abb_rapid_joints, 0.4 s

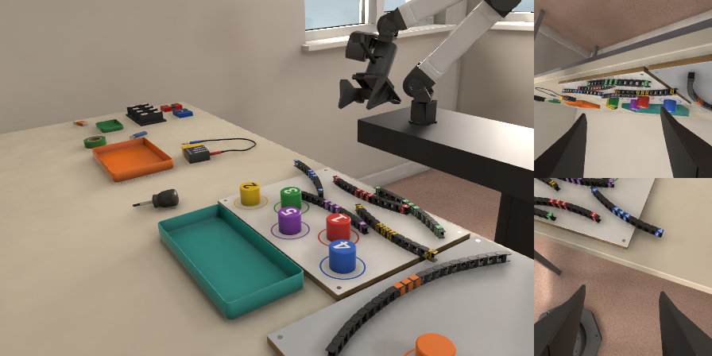R joints -55 -41 158 52 49 115, 260 -337 122, 63 26 -73, 28 -96 -10, 75. L joints 22 -40 158 11 69 2, 265 148 107, 53 -61 -59, 60 76 -25, 75. Camera 982 477 392, -46 -80 -39, -85 52 -6
T_ROB_R: MoveAbsJ [-55.0,-41.5,158.0,51.8,48.6,115.5], vmax, fine, tool0;
T_ROB_R: g_MoveTo 75.0;
T_ROB_L: MoveAbsJ [22.2,-39.8,158.0,11.1,68.7,1.5], vmax, fine, tool0;
T_ROB_L: g_MoveTo 75.0;

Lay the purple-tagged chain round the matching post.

T_ROB_R: MoveAbsJ [-54.5,-41.5,158.0,51.7,48.7,115.4], vmax, fine, tool0;
T_ROB_R: g_MoveTo 25.1;
